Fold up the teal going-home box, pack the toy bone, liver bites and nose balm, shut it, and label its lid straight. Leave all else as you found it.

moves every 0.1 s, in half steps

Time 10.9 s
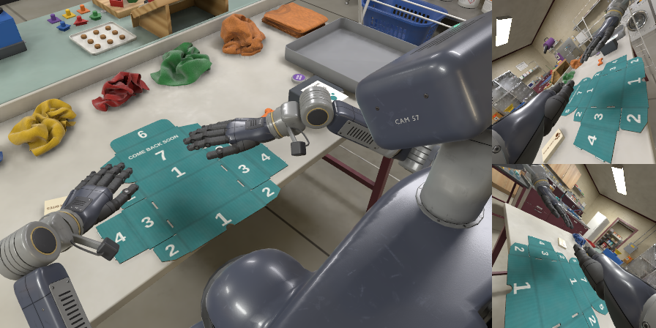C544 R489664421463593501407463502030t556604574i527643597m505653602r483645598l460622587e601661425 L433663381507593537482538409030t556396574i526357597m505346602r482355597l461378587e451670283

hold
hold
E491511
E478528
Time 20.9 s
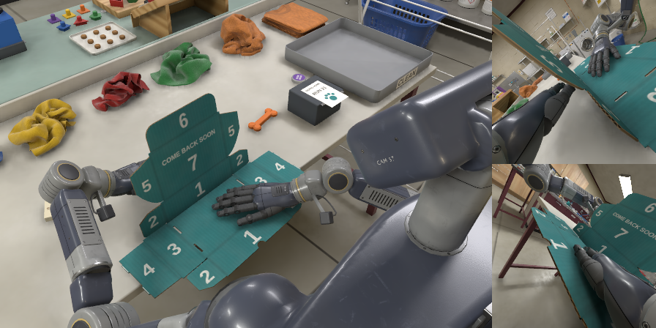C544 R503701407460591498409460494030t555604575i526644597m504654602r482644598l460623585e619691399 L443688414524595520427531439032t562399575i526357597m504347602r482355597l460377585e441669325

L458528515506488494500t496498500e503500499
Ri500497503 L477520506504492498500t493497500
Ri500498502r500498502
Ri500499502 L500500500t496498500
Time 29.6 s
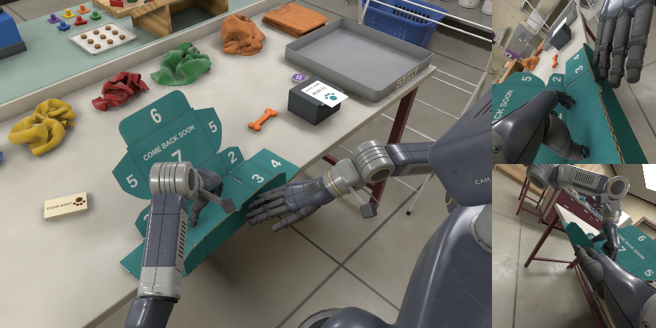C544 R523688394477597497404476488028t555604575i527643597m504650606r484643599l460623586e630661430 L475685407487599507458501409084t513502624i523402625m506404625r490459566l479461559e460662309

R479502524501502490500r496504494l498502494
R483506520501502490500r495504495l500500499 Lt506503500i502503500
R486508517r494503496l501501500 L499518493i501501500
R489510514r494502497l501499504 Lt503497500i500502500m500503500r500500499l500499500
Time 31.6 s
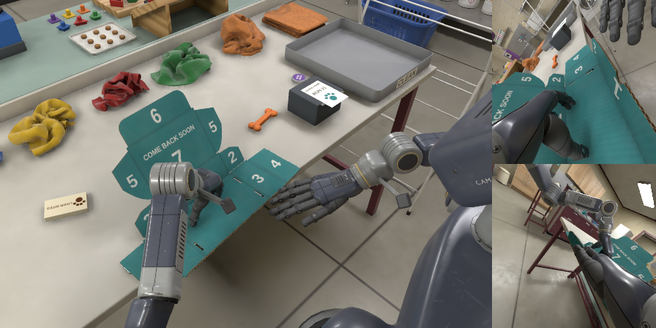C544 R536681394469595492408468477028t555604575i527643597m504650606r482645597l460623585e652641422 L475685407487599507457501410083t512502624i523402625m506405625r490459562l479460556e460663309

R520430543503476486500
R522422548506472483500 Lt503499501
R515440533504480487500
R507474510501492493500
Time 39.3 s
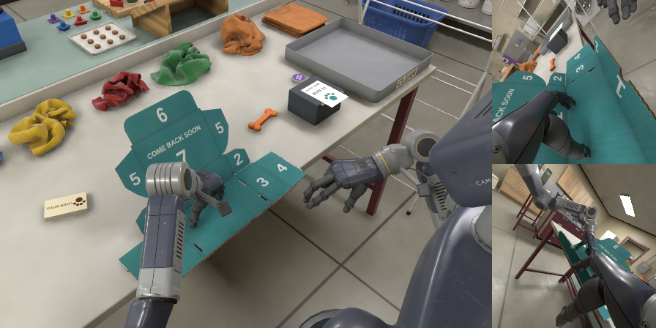C544 R545680404454589494413454483092t515493624i523598627m506601625r490540566l479539559e616705373 L475685406488599508452501412083t515503625i524404626m506404625r490459566l478460560e460663309

R486530517500514517500t500502500i501502499m500498500e350512403
R486532517497514517500e339490412
R484536515496514518500t500502500m500497500e370474426
R486530514497514517500i500503498e424474446
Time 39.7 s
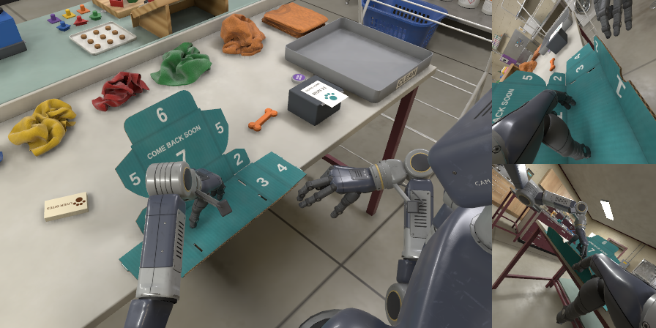C544 R541687409441581498419441494087t515496625i524596627m506599625r490540566l479539559e584704353 L475685406488599508452501412084t515503625i524404625m506404625r490459566l478460560e460663309

R489526511499512516500t500502499i500504498m500497500e462480459 Lt502496500
R489526517499514518500t500501500i500507498m500499500e470480462
R484526521497514520500t500511501i500502499m500494500r500500498l500500499e483484469 Li500503500
R479512530t500501500i500504498m500499500r500500499l500499500e521504496
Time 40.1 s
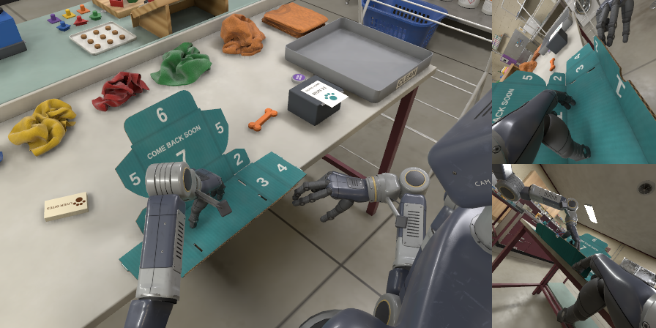C544 R538693412430572503428430503083t515499625i523597627m506596625r490540566l479539559e577700345 L475685406488599508452501412084t515502624i524403625m506404625r490459566l478460560e460663309

R477494537i500502499r500499500e558526530
R481484532500494489500t500495499i501504498r500500501l500500501
R489482525502486479500i501504498
R491482520502484476500i501504498 Li500504501
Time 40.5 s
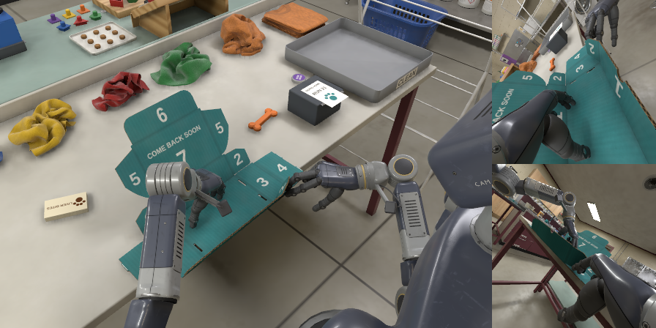C544 R534691419436577500423436499082t515498624i523595627m506595625r490540566l479539560e596706359 L475685406488599508452501412084t515503624i524403625m506404625r490459566l478460560e460663309

R491482517500484475500i500504498e628494632
R491482517503482472500t500507501i500506499m500498500l500500499e607470645
R490480518506480472500t501518501i500501500m500492500r500500497l500500497 Lt503495501
R489480517506480472500t501524500i500496500m500489499l501500497 Li499504501
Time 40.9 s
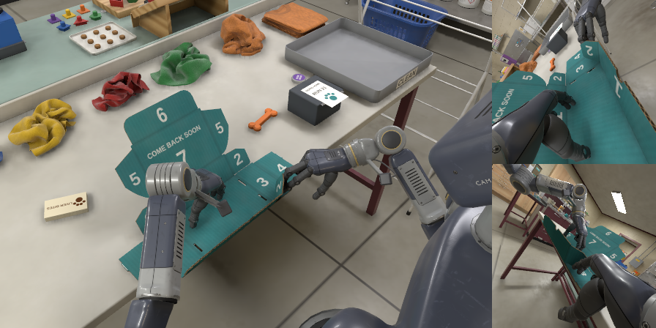C544 R532687423455589493412454486076t515504625i523598627m506592625r490540566l478539559e620701390 L475685406488599508452501412084t515503624i524404625m506404625r490459566l478460560e460663309

R487478516504480470500t500494499i500500499m500505500r500500501l501500501 Lt503495502
R482474515510476462500i500500498m500510500r500500502
R474468517516470456500m500513500l500500502 Li500504501
R470464515519466453500m500508499 Li500504501
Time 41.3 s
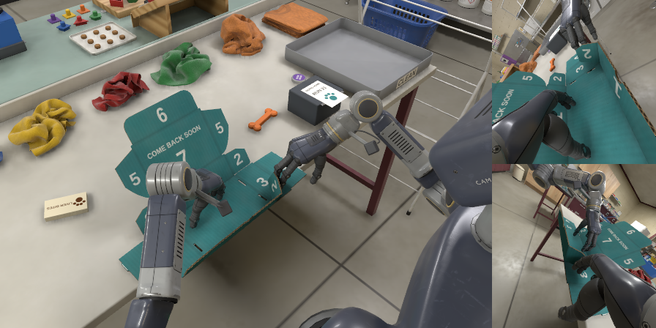C544 R530682427483598494408482465081t515500625i523596626m507596626r490540566l479539560e619682421 L476685406488599508452501412084t515503625i523404625m506404625r490459566l478460560e460663309

R460468508516456465500
R448476498511446480500t500499500 Lt503494501
R446488483509462492500e433450532
R456498467504486499500m499500500 Lt503494500
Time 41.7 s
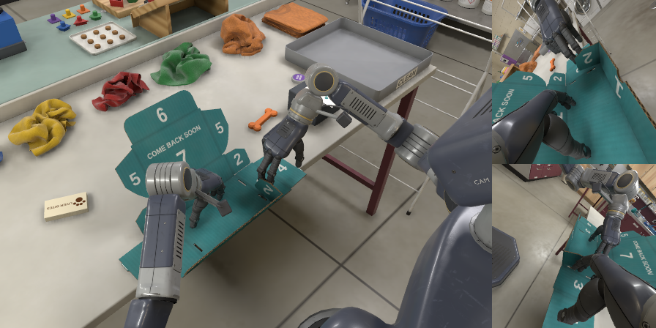C544 R520677427503600502423503436085t515498624i523596625m507600625r490540566l479539559e602664436 L475685406488599508452501412083t515503625i524404626m506404625r490459566l478460560e460663309

R472506463500498500500m499499500
R483510466m500498500
R490512473m500497500
R494512477
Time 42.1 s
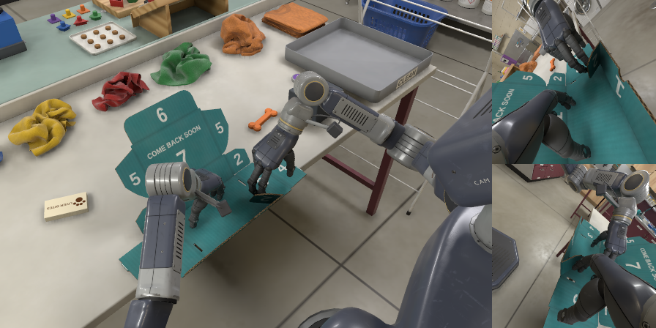C544 R515679419503600502423504436084t515498624i523595625m506598625r490540566l479539559e598665435 L475685406488599508452502412084t515503624i524404626m506404625r490459566l478460560e460663309

R497510483i501502500
R499506490
Ri501502500m500499500
R500502497
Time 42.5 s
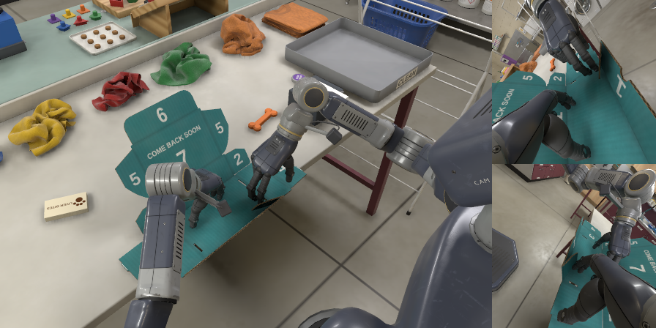C544 R515680417503600502423503436084t515498624i524596625m506597625r490540566l479539559e598666435 L475685406488599508452502412084t515503624i524404626m506404625r490459566l478460560e460663309

Lt502494501
Li499505500
hold
hold
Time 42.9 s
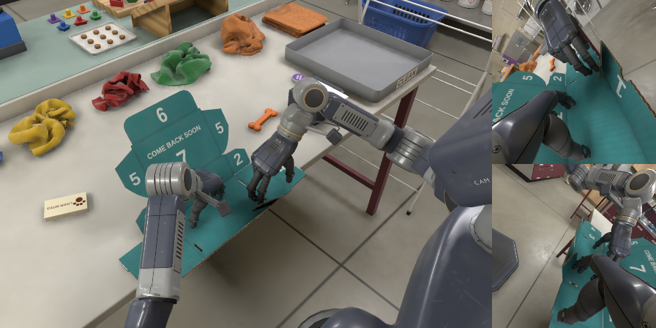C544 R515680417503600502423503436084t515498624i524596625m506596625r490540566l479539559e598666434 L476685406488599508452501412084t515503624i523404625m506404625r490459566l478460560e460663309

Lt503493501
R501498501
Li500505501
R500500500
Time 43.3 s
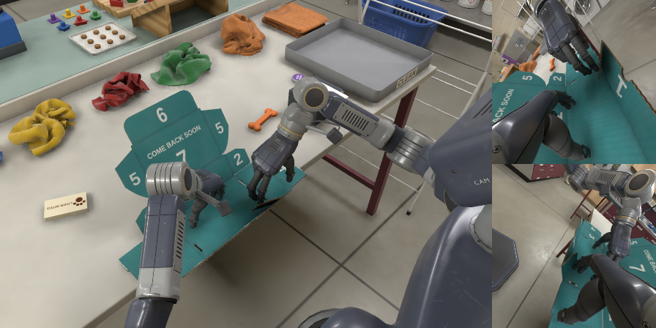C544 R515680417503600502423503436084t515498624i524597625m506596625r490540566l479539559e598666435 L476685406488599508452501412084t515503624i524404625m506404625r490459566l478460560e460663309

Lt503493502
L500500500
Ri500499500
L501502499
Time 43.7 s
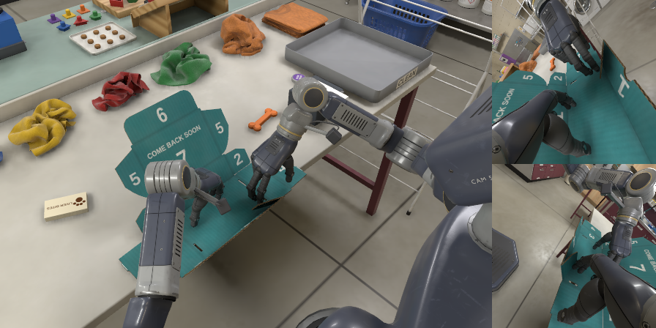C544 R515681417503600502423503436084t515498624i524596625m506596625r490540566l479539559e598666435 L475685406488599507452501412078t517499626i523407626m506404625r490459566l478460560e460663310

Lt500498500i500501500
Li500499500
R503498497 L504508496t500500499i500498500
R503498497 L506518494t499501499
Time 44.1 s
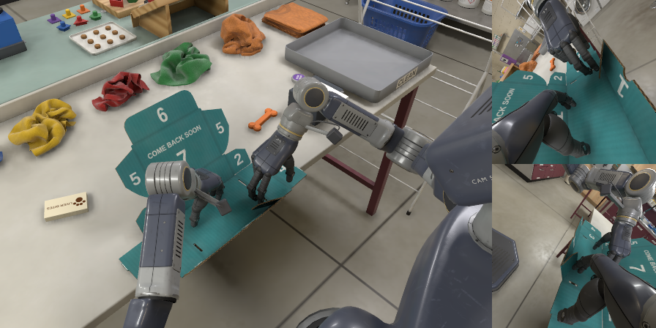C544 R515680417503600502423503436083t515498624i523596625m506596625r490540566l479539559e598666435 L475685406488599508452501412078t516499625i523407626m506404625r490459566l478460560e460663309

R506492506 L506522494i500498500
R508484520 L504522496t500502500i501497500
R515482533
R527484538 Lt502503500i503496499
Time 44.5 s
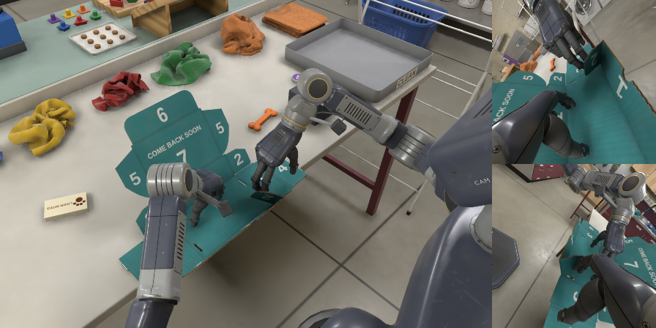C544 R518677422503600502423503436083t515498624i524596625m506596625r490540566l479539559e599665435 L476685406488599508453502412079t514499625i522407626m506404625r490459566l478460560e460663309

R542488537 Lt502504500i503496499
R559494531 Li503495499
R545500534501500501500 Lt503504500
R503502551504500504500e508488506
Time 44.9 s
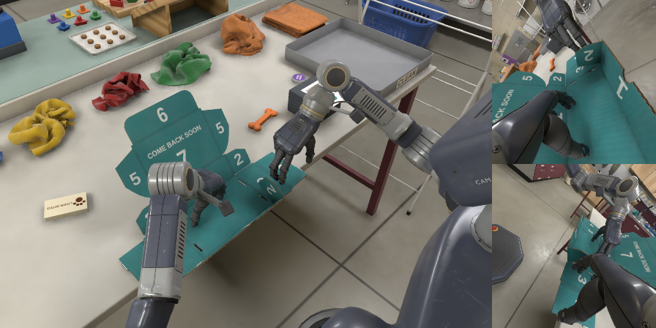C544 R528676431501600503423503436083t515498624i524596625m506596625r490540566l479539559e607666434 L476685406487599508452501412081t513500625i524404625m506404625r490459566l478460560e460663309

R473502564506500506500t500499500i500501500m500501500e487476513 L499522496t504504500
R464502566507500504500 Lt505505499
R466500568507500504500t500499500i500501500
R467500569506500506500
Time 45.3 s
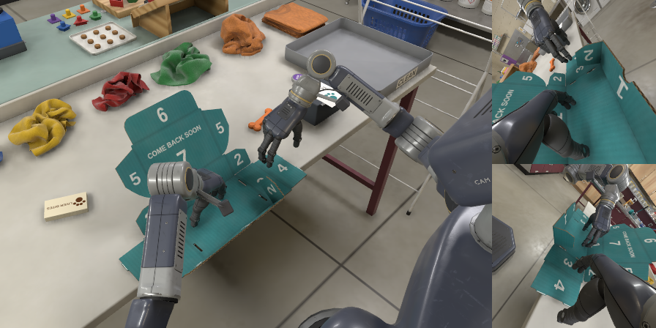C544 R520676447497600507423502436085t515497624i524597625m506597625r490540566l479539559e603660437 L476685406488599508452501412082t514501624i525403625m506404625r490459566l478460560e460663309

R467500566504500504500t500499500i500501500m500501500 Lt505505499
R466500565504500504500 Li500499500
R459504561i500501500 Lt505506500
R450508555504500501500e449464505
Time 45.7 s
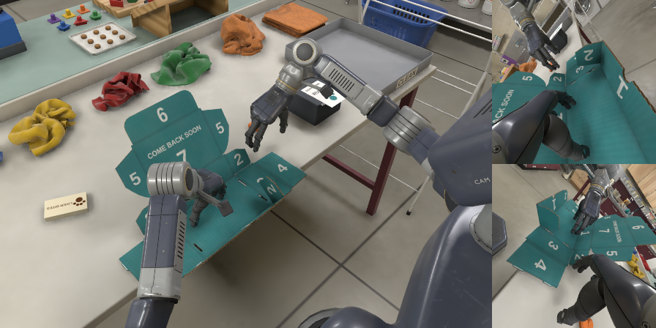C544 R512677461495599509423502436087t515496624i524598625m506598625r490540566l479539559e594655439 L476685406488599508452501412082t514501624i525403625m506404625r490459566l478460560e460663309

R443516534504500501500t500499500m500501500e448472501 Lt506506500i499500500
R438526505504500501500e452490494
R459522481504500504500t500501500i500499500m500499500 Lt506506499
R502504470506500509500
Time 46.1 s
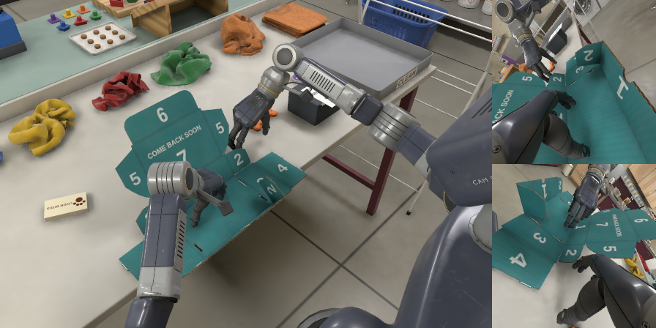C544 R502681462492599511424502436087t515496624i524598625m506598625r490540566l479539559e585652439 L476685406488599508452501412082t514501625i524403625m506404625r490459566l478460560e460663310

R530490468506500514500t500503500i500499500m500498500 Lt506507499
R531488466506500517500t500510502i500495501m500495501r500500498l500500499 Lt507507499i499500500
R523490466506498517500t501519501i500491501m500490500r500500497l500500497 Lt506505499
R514490463507496518500t501528500i499486501m500486500l501500497
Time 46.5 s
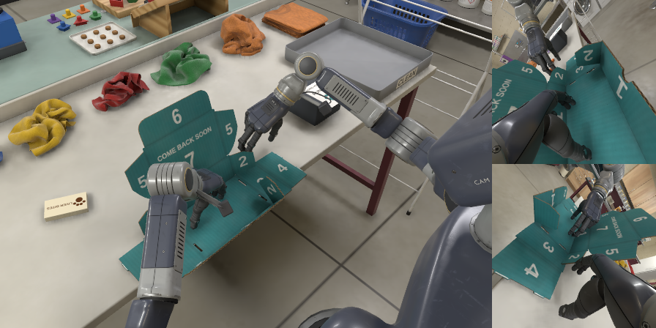C544 R508679455479596516424495435067t515509626i523591626m506590625r490540564l478539558e597661437 L476685406488599508452501412087t516506624i524403625m506404625r490459566l478460560e460663309

R506490458507496518500t501524498i500488500m500488499r500500497 Lt505502500i499502501
R499492456508498520500t501521496i500487499m500488498r500500497l501501498 Lt505501500
R492494458507498516500t499481499i502508498m500507500r500500502l500500502e518526485 Lt504500500
R485498459i502514499r500501503e506512492 Lt504500500
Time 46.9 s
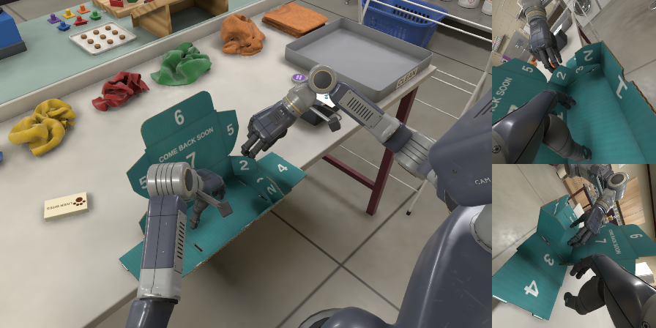C544 R507677446467592521426489433048t516520624i523582626m506583625r490540563l479539557e603669433 L476685406488599509452502413087t516505624i524403626m506404625r490459566l478460560e460663309

R479502459i502518499l500499504e493508496 Lt504499500
R475508457500500500500t500490500i501511499r500500502l500500502e487508496 Lt504499501i500503500
R470512462i499500500m501503500 Lt504498501
R469514469503500497500i499496500m501504500
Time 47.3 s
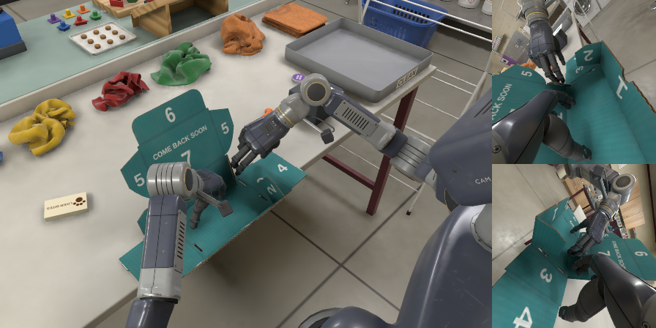C544 R501679438467592521426489434074t515503624i524595625m506589625r490540566l479539560e600671432 L476685406488599508452502412087t516505624i524403625m506404625r490459566l478460560e460663309

R472512477506502494500i499495501 Lt504497501
R479510484504502496500 Lt504496501i499504500
R486510491503502497500m500503501
R490508496 Lt503496501i499505501
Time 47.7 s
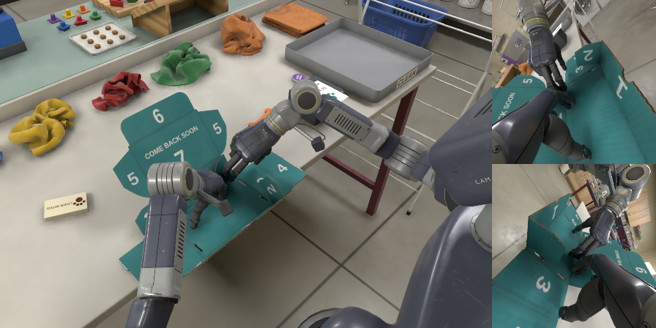C544 R497681435470592524425493434073t515503625i524591626m506591625r490540566l479539560e597670432 L476685406488599508452501412087t515505624i524402624m506404625r490459566l478460560e460663309

R494504497 Lt503495501
Lt503494501
Li500506501
Rm500501500
Lt503493500i500507501
R506496503
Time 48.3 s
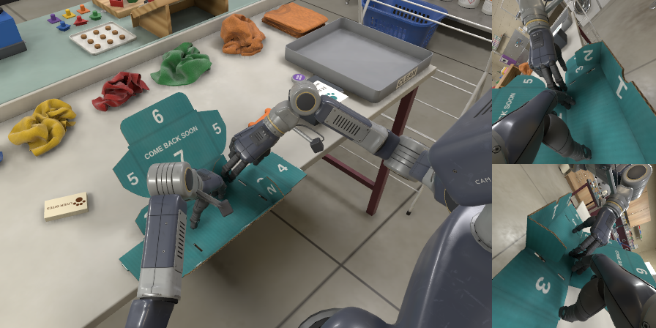C544 R497681435470592524425493434074t515503625i524591626m506592626r490540566l479539560e596670432 L476685406488599508452501412086t515505624i524402625m506404625r490459566l478460560e460663309

R518488510497498503500m500500499 Lt503492501
R530482521496496504500 Li499508501
R537482537496498504500 Lt503492501
R531486540497500503500m500499500 Li499509502
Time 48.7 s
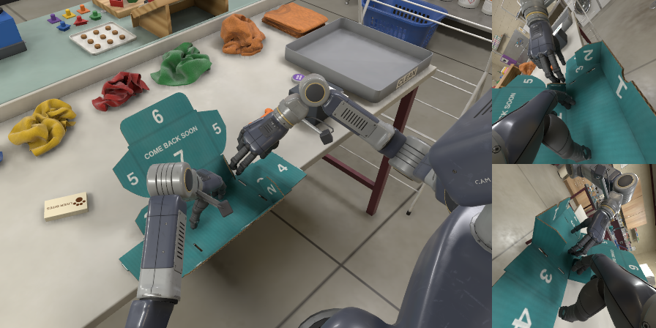C544 R503678439467592522426489433074t515503625i524591626m507592625r490540566l479539560e600671432 L476685406488599508452501412086t515505624i524403625m506404625r490459566l478460560e460663309

R515494521 Lt503491502
Lt503490502
hold
R499500499 L499500499500500500500i500509501
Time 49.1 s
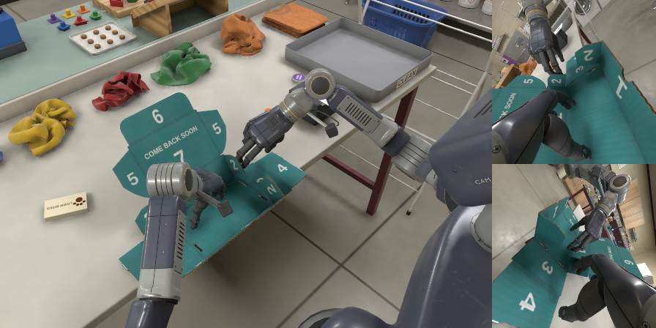C544 R505677442467592521426489433073t515503625i524591626m507591625r490540566l479539560e602670432 L476685406488599508452502412086t515504624i524403626m506404625r490459566l478460560e460663309

Lt502489501
Lt501495500i500506500
Lt499498500i500501500
Lt499500500i500499500
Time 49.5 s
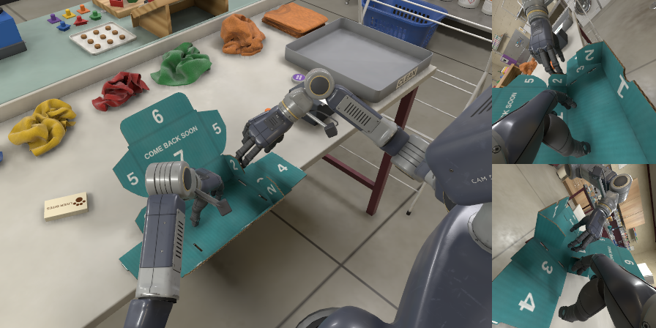C544 R504677442467592521426489433073t515503625i524591626m507591625r490540566l479539560e602670432 L475684406488599508452501412075t517497625i523411626m506404625r490459566l478460560e460663309

R503500503 L503506497t499501500i500497500
R507498518 L503514497t498502500i500496499
R514490534497500503500 L503524497t498503500i500495499
R532458530489500514500 L500524497t499503500i500496499
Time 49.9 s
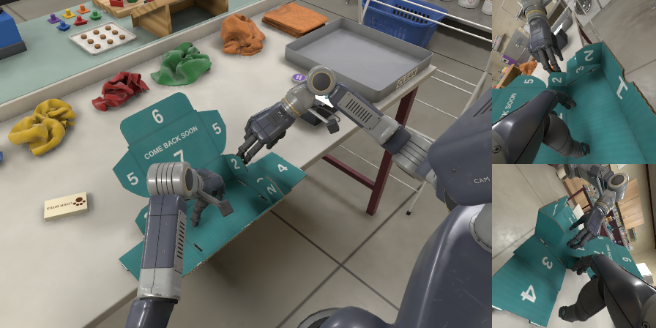C544 R506676446466592520426488434073t515503625i524591626m507591625r490540566l479539560e602669433 L476685406488599508452501412078t515499625i523407626m506404625r490459566l478460560e460663309

R555430516480500525500 L497524497499500499500t500503500
R585448500477502528500 Li501496500
R606484490476504527500e571560447 Lt500504499
R613516483476504527500e567574422 Li501496500
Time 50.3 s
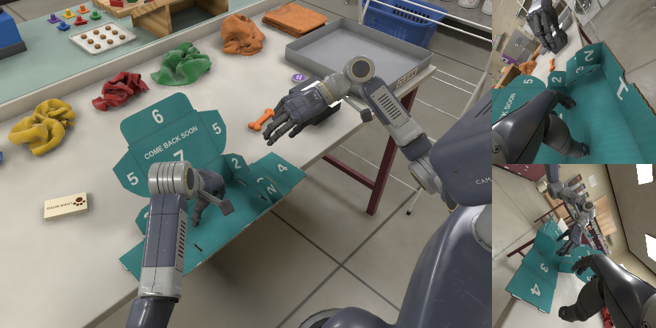C544 R524666447448585507430462439073t515503625i524591626m507591625r490540566l479539560e614677426 L476685406488599508452501412079t515499625i523406626m506404625r490459566l478460560e460663310

R610538478474506525500e551582404 Lt500505499
R602556472474508523500e533580391 Lt501505499i501496499
R593568469474508523500e515572384 Lt501506499i501496499
R579582466476508521500
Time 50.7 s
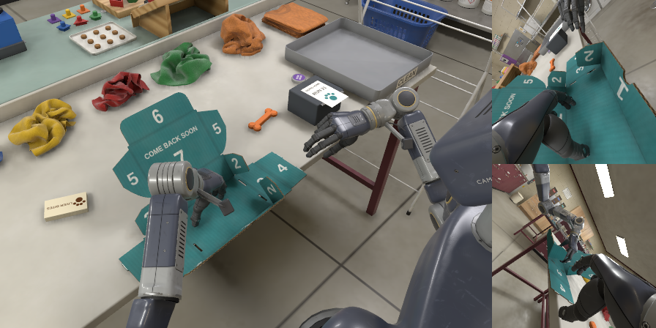C544 R547676441432573495437439452073t515503625i524591626m507591625r490540566l479539560e622695402 L476685406488599508452501412082t514501624i524403625m506404625r490459566l478460560e460663310

R564594462474508520500
R536602459476508518500 Lt501505500i501499500
R506604458476508515500
R466596457474508514500 Lt502505500
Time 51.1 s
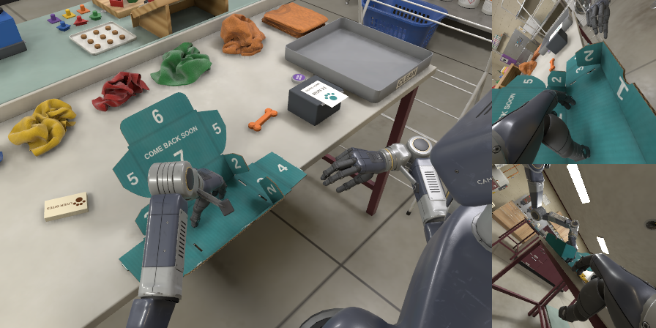C544 R555697433421560488445422470073t515503625i524591626m507591625r490540566l479539560e612705378 L476685406488599508452501412084t514502624i524403625m506404625r490459566l478460560e460663310

R434582459476510515500
R410554463476512515500 Li501500500
R405526467476512513500 Li500500501
R439508479486506506500 Li500501500
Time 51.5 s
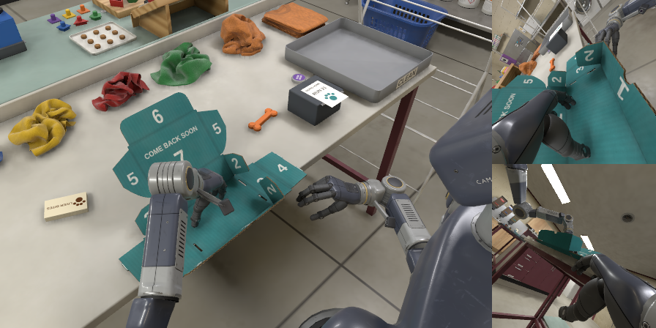C544 R537710425413548485453412490073t515503625i524591626m507591625r490540566l479539560e602707364 L476685406488599508452501412084t515503625i524403625m506404625r490459566l478460560e460663310

hold
Lt502502500
hold
Lt502500500
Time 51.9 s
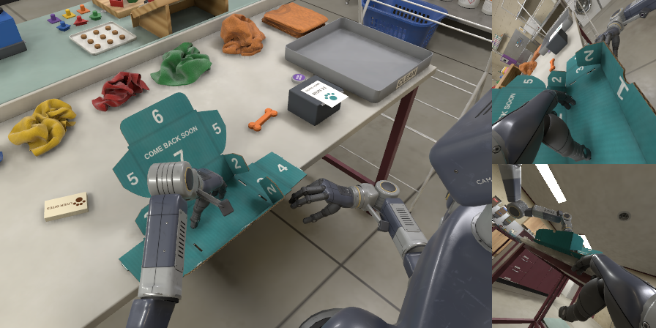C544 R535710424413547485454412492073t515503625i524591626m507591625r490540566l479539560e601707363 L476685406488599508452501412087t515505624i524403625m506404625r490459566l478460560e460663310

R499500499 Li499502501
R491498506
R480496520 Lt502499500i499503501
R486474528 Lt503499500
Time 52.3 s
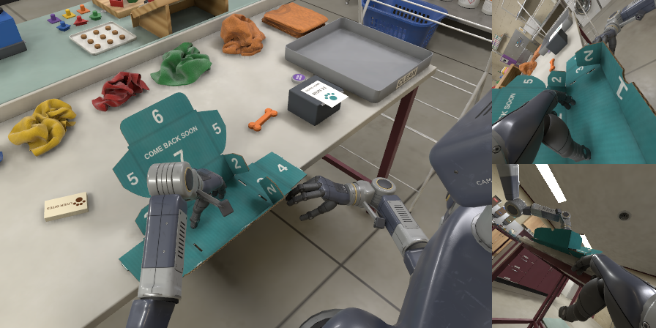C544 R532709427413547484454412492073t515503625i524591626m507591625r490540566l479539560e603707366 L476685406488599508452502412086t514505624i524402625m506404625r490459566l478460560e460663310

R507436527 Lt503498500i500504500
R514418523t500502500m500498500
R500426520501500499500t500507500i500498500m500496500r500500498l500500498e524496533 Lt503497501i499505501
R487438518500498497500t500511500i500495500m500495500r500500497l501500497e530494541
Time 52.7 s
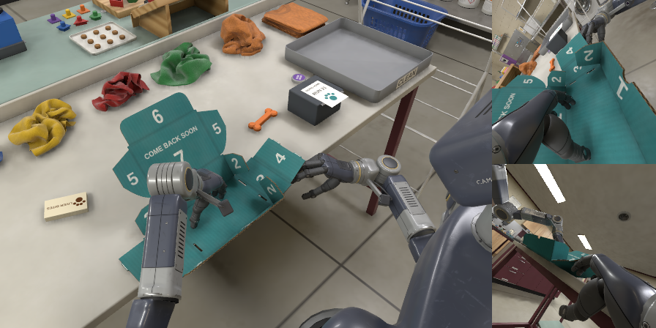C544 R533693432414548484453412491067t515507625i524590626m507587625r490540565l479539559e608706373 L476685406488599508452501412087t514505624i524402625m506404625r490459566l478460560e460663310

R484444518500498497500t500499500i500499500m500502500r500500501l500500501e525492545 Lt503496501
R479444510500496494500t500497500i500499500m500502500l500500502e521490544 Li499506501
R476444496501494493500m500504500r500500502l500500502e517490542 Lt503495501
R473446487503494492500t500499500i500499500m499500500
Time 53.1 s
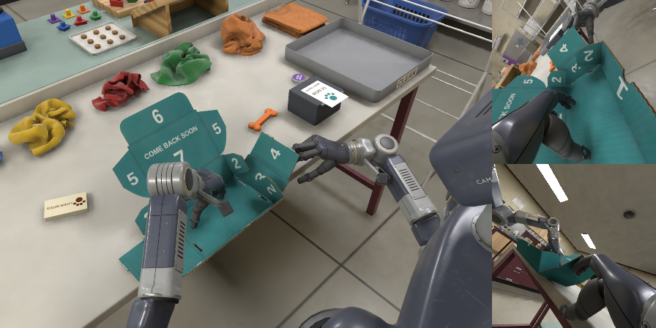C544 R529680433417552481449415489067t515506625i523586626m507589625r490540566l479539560e613704384 L476685406488599508452502412087t514505624i524402625m506404625r490459566l478460560e460664309

R473446484503492492500m500499500 Lt504494502i499507501
R465450479504488490500t500502500i500500499 Lt504493502
R451460470504486487500t500514499i500495499m500493499r500500498l500500498
R465486479501490490500t501517499i500493500m500492499r500500497l501500497
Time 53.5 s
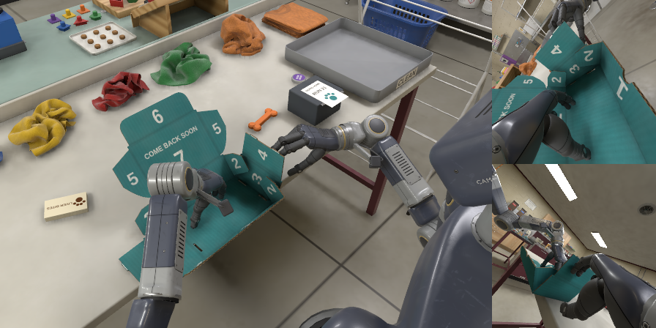C544 R521671428424560475443420481056t515513624i523582625m506585625r490540565l479539559e615700396 L476685406488599508452501412086t514505624i524403625m506404625r490459566l478460560e460664310

R504522504500500500500t500499500i501503501m500499501r500500501l501500500 Lt504492501i500508501
R534546523499508507500t500490500i501507500m500504501r500500502l500500501 L497522494
R545550528497510508500i501510500 Lt504492501
R540554517497508508500t500493500i500507500m500504500 Lt504491501
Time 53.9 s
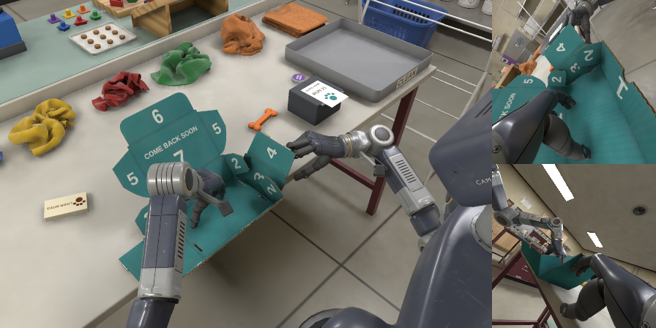C544 R528680433420556478446417486065t515508624i524588625m506586625r490540566l479539559e614702390 L476685406488599508452501412085t515504624i524403625m506404625r490459566l478460560e460663309

R530564496500508508500i500505500e488518436 Li500508501
R524570482499508507500t500497500i500503500m500503500
R524572479499508507500i500500499 Lt504491501
R538538490500506500500t500498500i500499500m500502500 Li499507501
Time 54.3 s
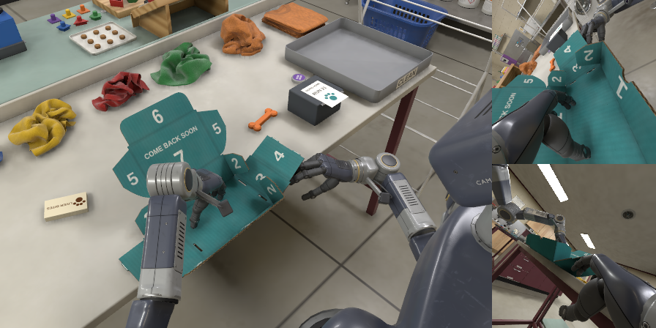C544 R534695430415551483450414490071t515504624i524591625m506589625r490540566l479539559e609706374 L476685406488599508452502412084t515503624i524404625m506404625r490459566l478460560e460663309

R566476510503502489500 Lt504491501
R571424526504498479500t500498500i500501500m500502500 L500514497
R547394530506496475500e568474591 L500498497
R507382524507496473500m500502500e570458613 L514470486506496497500t504491501
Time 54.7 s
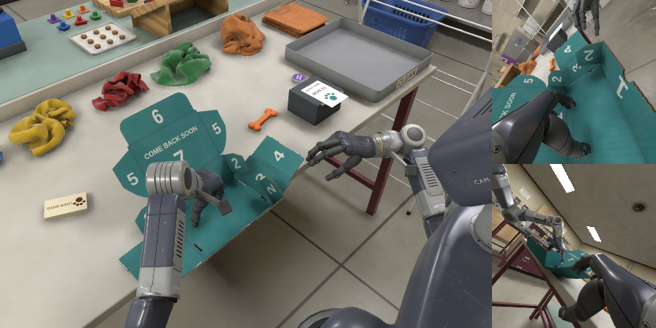C544 R546678436425564485437423486074t515503624i524591625m506591625r490540566l479539559e616703383 L476684405489599508453501412075t518497625i523409626m506404625r490459566l478460560e460663310

R473380513510496473500t500499500i500501500e555440626 L541436462520490492500t501496501
R436394496510496473500t500498500i500501500m500502500e529428626 L562418441528486489500t498505500i501496500
R404422480510496473500m500501500e498424620 L574420432530484487500t497507499i501494499
R384458468513494473500t500498500i500502500m500502500e471428607 L567440420530482487500t497507499i501494499
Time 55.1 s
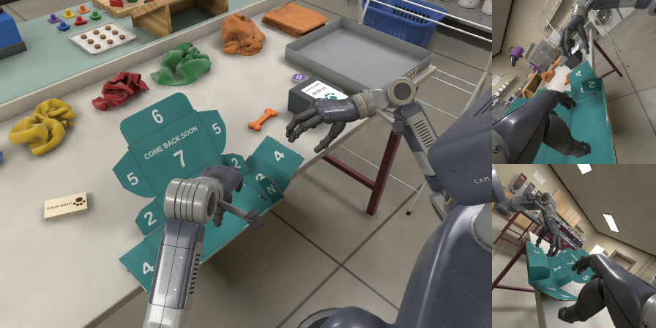C544 R530658434442580488423441478077t515501624i524592625m506593625r490540566l479539559e623688411 L490667393495596527464524410079t516500625i524406626m506404625r490459566l478460560e461668299

R377490461514494472500m500501500e452432593 L549468398528482486500
R384514457514494472500t500499500m500502500e439440575 L527494391524486487500
R401526457514494475500t500499500m500501500e433450555 L506516401521488490500
R414534461514494477500t500499500i500501500m500501500e431456541 L496528414520488492500
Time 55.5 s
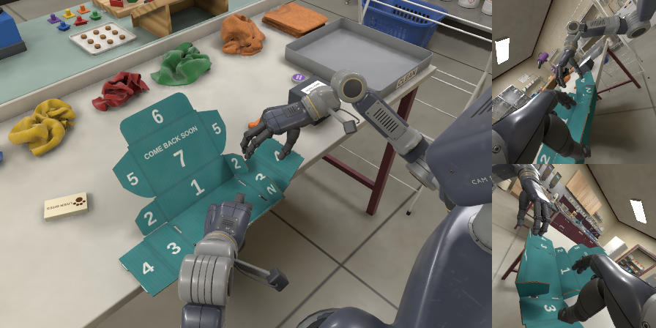C544 R507662426461592495413461468080t515499624i524594625m506594625r490540566l479539559e611674429 L494667372498589545478544413083t515503624i524404625m506404625r490459566l478460560e477686277

R421542466514494477500t500499500m500501500e431458532 L492532429516490493500
R424548466514494475500 L488532442511492494500
R428552467514492475500t500499500i500502500m500501500 L486532449511492494500
R439558470516492476500m500501500 L486528460509494494500e638546560
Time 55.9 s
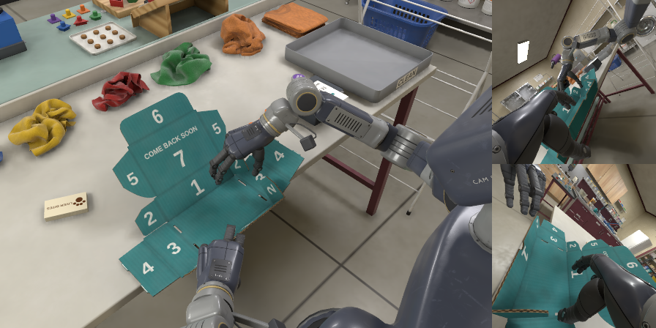C544 R492673419480598503410483460082t515498624i524595625m507595625r490540566l479539559e594664435 L491673360499584555486554417083t515503624i524404625m506404625r490459566l478460560e513703272

R449562472517492477500 L487522470506494497500e607530597
R456560476517492477500 L489524474506496497500
R473546484511494486500 L486530472508494497500
R493532493 L482538467510492496500e569478629
